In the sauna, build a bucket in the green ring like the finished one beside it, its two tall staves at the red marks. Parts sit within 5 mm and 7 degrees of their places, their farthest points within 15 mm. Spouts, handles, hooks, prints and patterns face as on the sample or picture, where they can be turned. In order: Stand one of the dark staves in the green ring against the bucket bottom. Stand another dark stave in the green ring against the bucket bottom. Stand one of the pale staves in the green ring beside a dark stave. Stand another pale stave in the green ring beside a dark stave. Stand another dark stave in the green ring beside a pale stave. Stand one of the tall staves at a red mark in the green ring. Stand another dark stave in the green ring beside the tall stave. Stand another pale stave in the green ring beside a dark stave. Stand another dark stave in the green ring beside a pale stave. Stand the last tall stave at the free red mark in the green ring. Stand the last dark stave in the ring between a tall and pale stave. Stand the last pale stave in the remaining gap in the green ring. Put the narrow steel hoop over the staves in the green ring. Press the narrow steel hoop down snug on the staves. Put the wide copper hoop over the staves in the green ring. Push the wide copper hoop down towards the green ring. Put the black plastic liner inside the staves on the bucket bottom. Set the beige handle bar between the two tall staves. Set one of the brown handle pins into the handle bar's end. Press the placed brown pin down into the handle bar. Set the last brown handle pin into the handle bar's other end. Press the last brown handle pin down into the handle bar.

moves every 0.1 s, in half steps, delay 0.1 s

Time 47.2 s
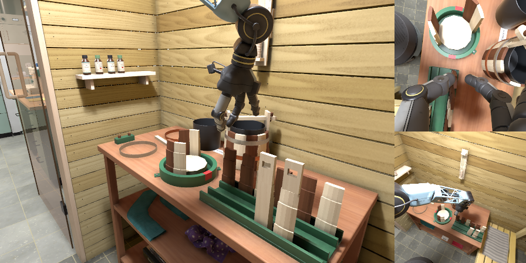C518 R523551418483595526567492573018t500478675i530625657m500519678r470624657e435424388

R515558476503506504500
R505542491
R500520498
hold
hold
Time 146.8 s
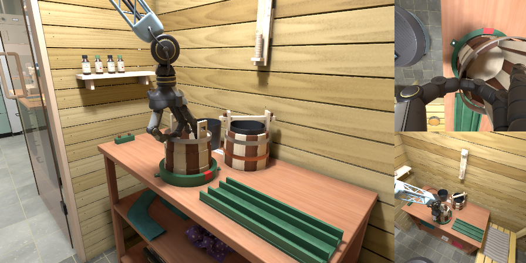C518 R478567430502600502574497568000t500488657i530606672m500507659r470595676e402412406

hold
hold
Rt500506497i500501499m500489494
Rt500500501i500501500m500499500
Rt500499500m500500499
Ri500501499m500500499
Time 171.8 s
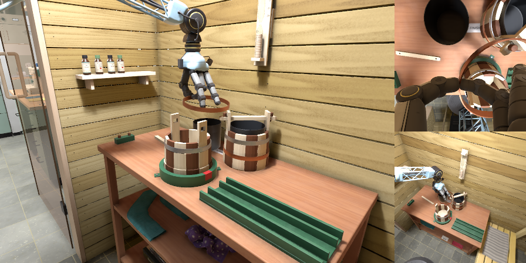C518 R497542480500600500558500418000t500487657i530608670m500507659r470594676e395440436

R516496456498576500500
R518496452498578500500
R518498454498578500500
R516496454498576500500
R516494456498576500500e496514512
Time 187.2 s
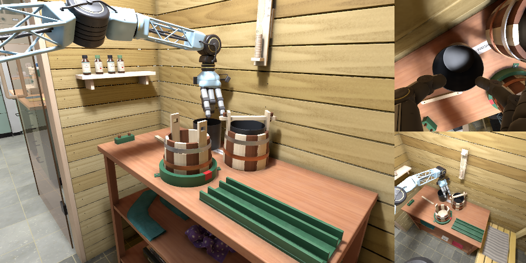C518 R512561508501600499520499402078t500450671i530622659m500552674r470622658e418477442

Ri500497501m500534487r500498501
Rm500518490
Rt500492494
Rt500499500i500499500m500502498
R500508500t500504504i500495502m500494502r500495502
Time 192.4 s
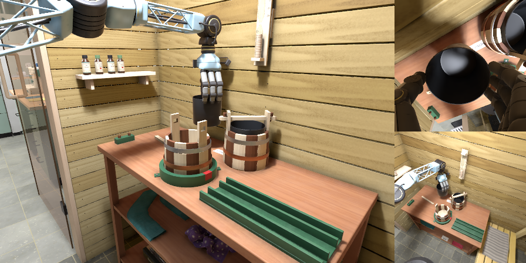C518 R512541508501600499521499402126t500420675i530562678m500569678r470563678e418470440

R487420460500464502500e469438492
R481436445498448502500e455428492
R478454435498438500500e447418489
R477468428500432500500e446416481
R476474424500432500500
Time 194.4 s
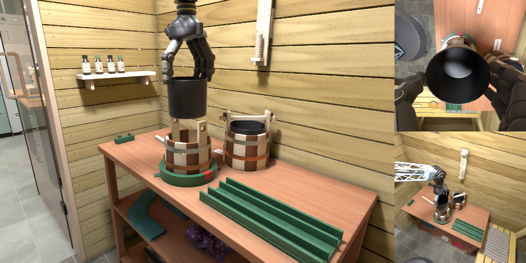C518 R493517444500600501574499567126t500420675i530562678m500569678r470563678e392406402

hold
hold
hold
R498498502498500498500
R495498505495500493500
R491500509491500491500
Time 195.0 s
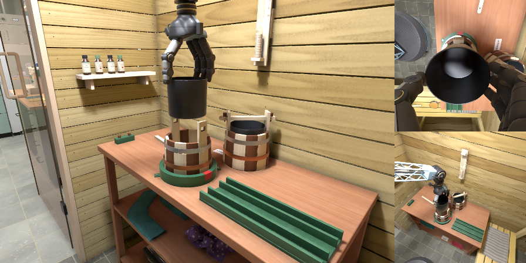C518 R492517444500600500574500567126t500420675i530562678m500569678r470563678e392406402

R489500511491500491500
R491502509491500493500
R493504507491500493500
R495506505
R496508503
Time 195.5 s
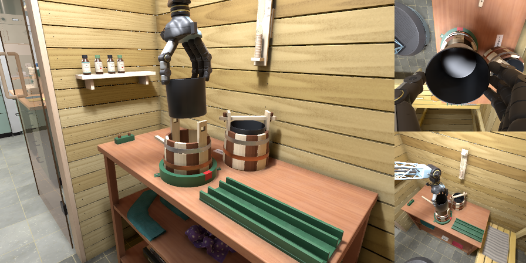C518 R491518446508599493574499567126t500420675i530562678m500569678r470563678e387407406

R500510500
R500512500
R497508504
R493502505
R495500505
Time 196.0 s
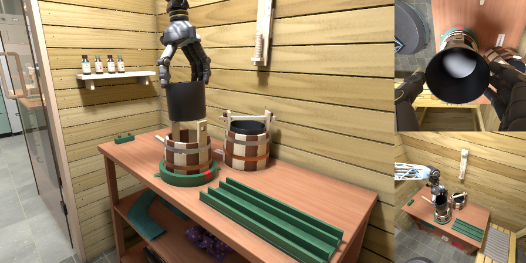C518 R490521447508599492574499567126t500420675i530562678m500569678r470563678e387408407

R498502502502500502500t500513502m500496500
R502506498504500503500
R505508495506500503500
R505508495505500505500
R505506493505500507500
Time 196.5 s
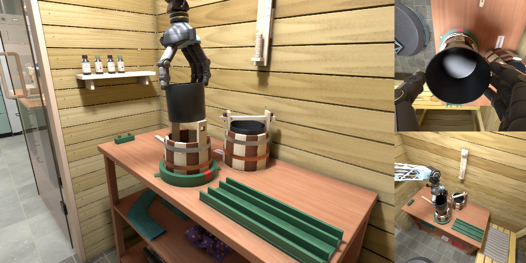C518 R490522447507600494574499567125t500421675i530562678m500570678r470563678e388408407

R507504491505500507500
R507504491507500505500
R507504491507500505500
R507504493505500505500
R505502495503500504500
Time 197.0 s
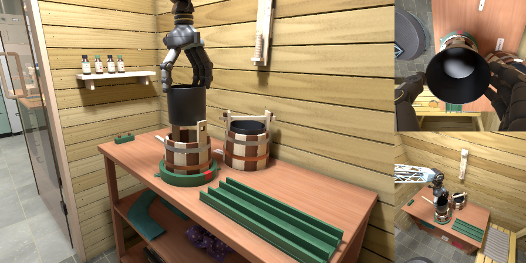C518 R491524445502600499574499567125t500421675i530562678m500570678r470563678e392408405

hold
hold
hold
R500518500
R500538500
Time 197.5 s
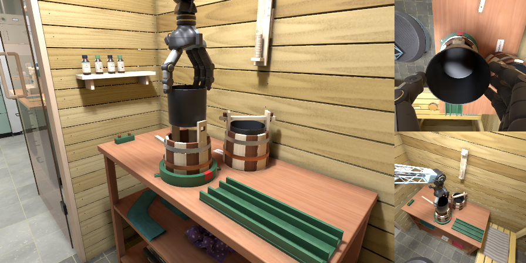C518 R492524444500600501574499567125t500421675i530562678m500570678r470563678e394408404

R500550500
R498544500e506514519
R498528500
hold
hold
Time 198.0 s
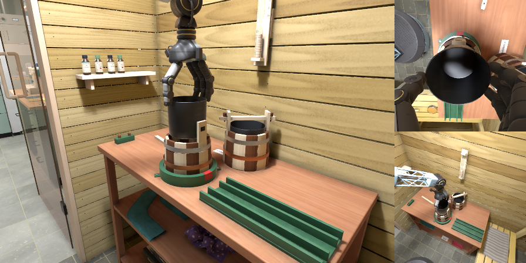C518 R492534444500600500574500567125t500421675i530562678m500570678r470563678e396411408

hold
hold
hold
R502498500498500502500
R504498503495500505500
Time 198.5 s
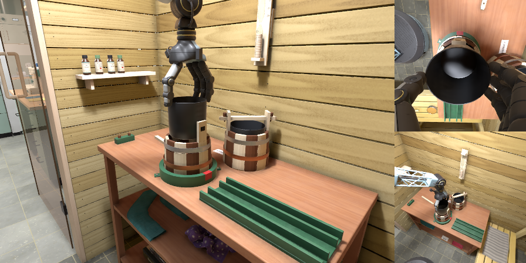C518 R492534444500600500574500567125t500421675i530562678m500570678r470563678e396411408

R507500507493500509500
R509502507491500509500
R509502507493500509500
R507504507493500507500
R505506505495500505500
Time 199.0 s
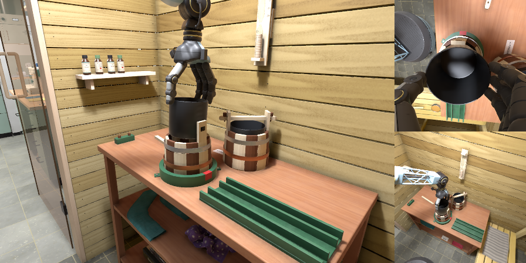C518 R494535446493600494574509567125t500421675i530562678m500570678r470563678e400416412

R502508502
R500508500
R502508500
R502508502
R502506502502500498500
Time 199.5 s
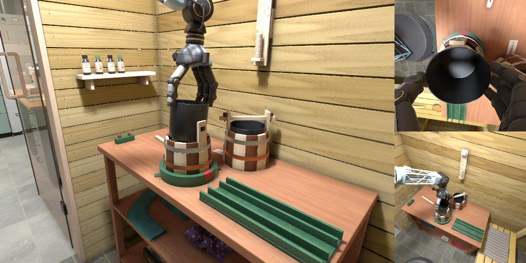C518 R495537446491599492573512567125t500421675i530563678m500570678r470563678e403419414

R500504500
R498504498504500497500
R495508495505500495500
R493506493505500495500
R493504493505500495500
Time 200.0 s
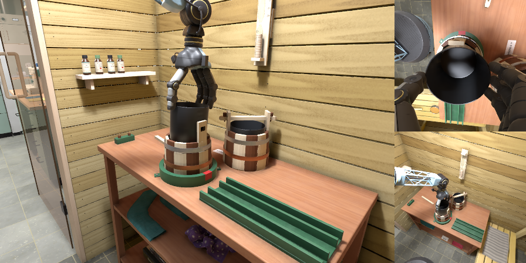C518 R494539446494600495574507567125t500421675i530562678m500570678r470563678e402418413

R493506493505500493500
R491504493507500493500
R491502493507500493500
R493502495
hold
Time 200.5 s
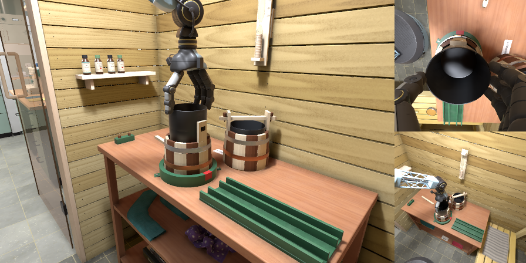C518 R493541444500600501574500567125t500421675i530562678m500570678r470563678e399414410

hold
hold
hold
R500520500
R500540498
R502562498
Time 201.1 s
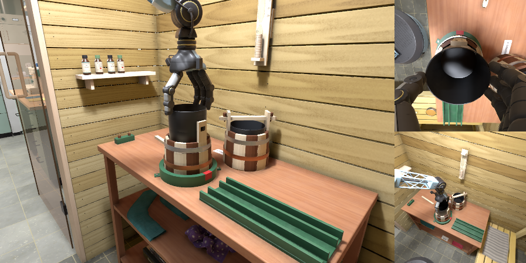C518 R492542444500600501574499567125t500421675i530563678m500570678r470563678e399414410

R500568500
R500564500
R500550500
R498528500
hold
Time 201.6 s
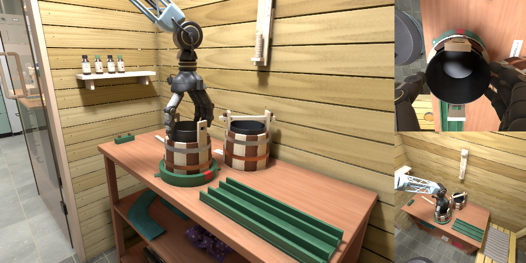C518 R492558444500600500574500567126t500421675i530562678m500570678r470563678e404420414

hold
hold
R500506500t500512502i500495500r500495500
R498512500t500511502m500496501
R498516498t500510502m500497501
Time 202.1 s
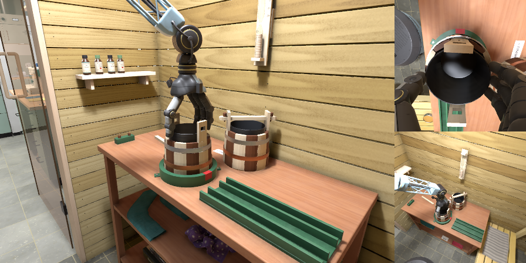C518 R492560444500600501574500567125t500421675i530563678m500570678r470563678e404421415

R500512500502500498500t500509502i500495500
R500506500r500495500e497504506
Rt500508502i500496500m500497500e495504505
Rr500496500
Rm500498500
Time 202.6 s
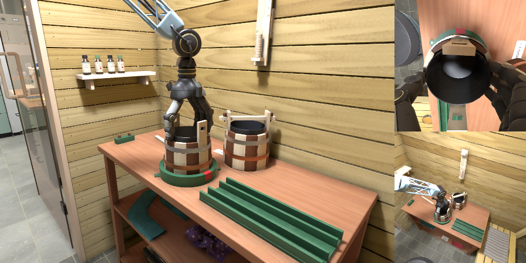C518 R492562444501600501574499567126t500421675i530563678m500570678r470564678e405422416

R500502500500500500500t500507502i500497501
Rt500504502i500506501m500501501r500502500
Rt500496503i500524499m500508502r500520500
Rt500488500i500548488m500511502r500537495
Rt500488499i500549482m500512500r500549484
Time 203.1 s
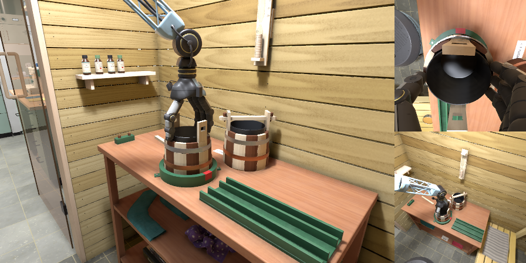C518 R492562444500600501574499567130t500420676i530571679m500573679r470569678e405422416

Rt500492499i500530486m500510499r500537483
Ri500514490m500509499
Rt500498500i500509493m500506499r500511492
Rr500507495
R500496500t500502500m500498500
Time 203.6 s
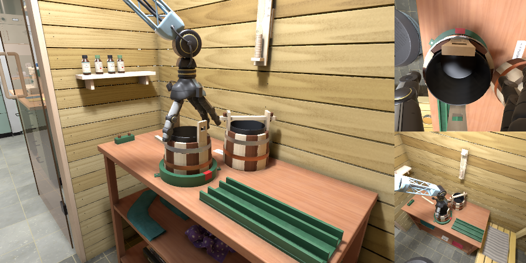C518 R492563444500600501574499567152t500408676i530621660m500591678r470621660e405422416

R500478500t500506500m500494500
R498452500t500509500m500492500
R498426500t500510500m500491500
R498412502t500510500m500490500
R497404508t500509500m500490500
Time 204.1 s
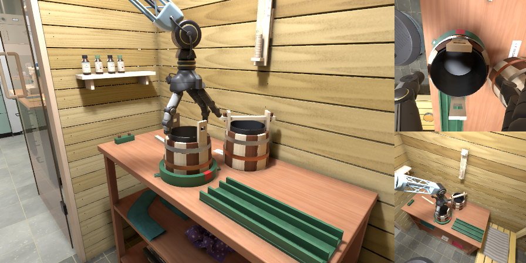C518 R492554444501600501574499567142t500416676i530625657m500581678r470624658e402418413

R491410519498502500500t500507499m500489499
R478438547496502497500t500506499m500489499
R466476576496504497500t500506500m500489500
R455518593494504497500t500507500m500490500e467528552
R455542595494504497500t500508500m500489501e472540563
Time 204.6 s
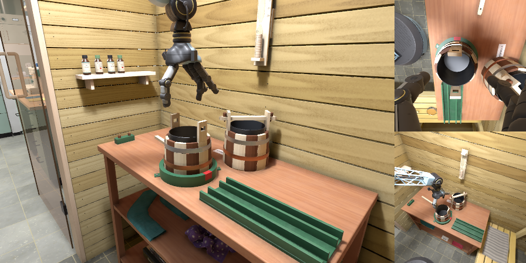C518 R488536453502600500575498566114t500428676i530625657m500564678r470624658e393413411

R455554595496504497500t500509500m500489500e475546563
R457556593496504497500t500509500m500489500
R458556591496504497500t500509500m500489495
R455556593497504496500t500509500m500488490
R455556593499504496500t500509500m500489486
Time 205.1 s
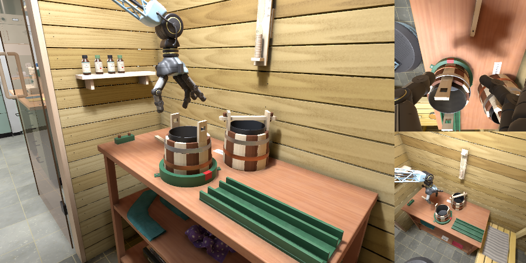C518 R477548477504600495578500563085t500439676i530625657m500548677r470624658e387425427

R455556593498504498500t500509500m500490487
R457556593496504497500t500509498m500490492
R458556591496504497500t500510493m500491496
R455556593499504496500t500511488m500498499e475574553
R456556591499504496500t500511484m500497499
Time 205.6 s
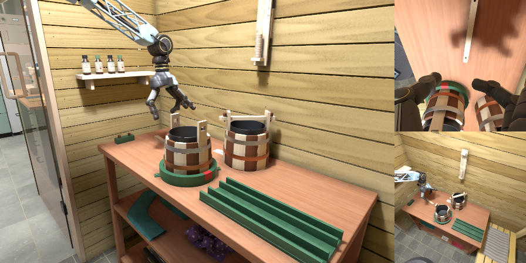C518 R466563501506599491580500560054t500452674i530625657m500530661r470624658e382441441

R455556593496504497500t500510488
R458556591496504497500t500509493
R460556590498504498500t500507497
R458558585498504498500t500496504m500497499
R466568572498504498500t500499503i500497503m500490496r500498501
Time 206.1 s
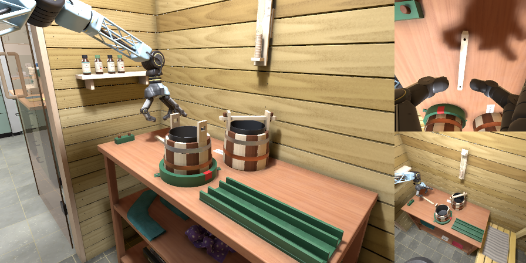C518 R455577524509599487582500557036t500468657i530625657m500527660r470624658e379464453

R477576553t500497500i500499500m500500501r500501499
R488570531t500502498
R494556513t500502498i500502498m500505502
R499532504t500503499m500501500
R500512500t500504500m500501500r500503497
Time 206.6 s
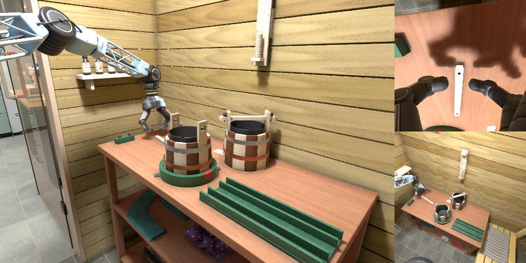C518 R449594537510598485583500555036t500467658i530624657m500526660r470622659e381484458

hold
hold
Rr500504497
Rt500501500
R500500500i500499501m500499500r500502498
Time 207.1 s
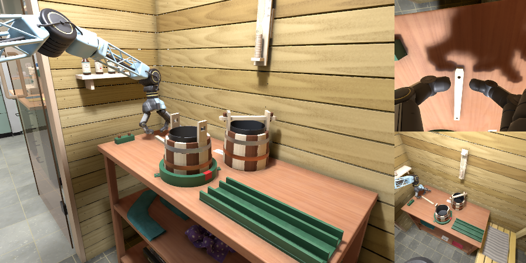C518 R449596537509599486583500555033t500471658i530625656m500527660r470623659e381484458

R502506500t500502499i500497503m500496499r500498502
R502510500i500500501m500499500r500500501
R502510500498502500500t500501500
R500510500
R500512500
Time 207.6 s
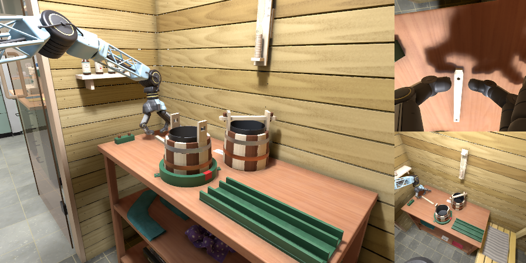C518 R449597537509598486584500555029t500472658i530624658m500525660r470624658e382486458

R500512500
R500510500
R500510500r500501499
R500510500
R500510500
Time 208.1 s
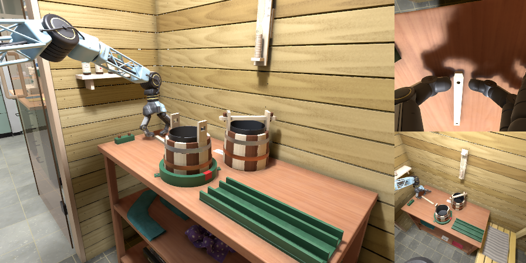C518 R449600537509598485584500555030t500472658i530623658m500525660r470624658e382488459

R500510500
R500510498
R500510498
R500512500
R500498500i500499501
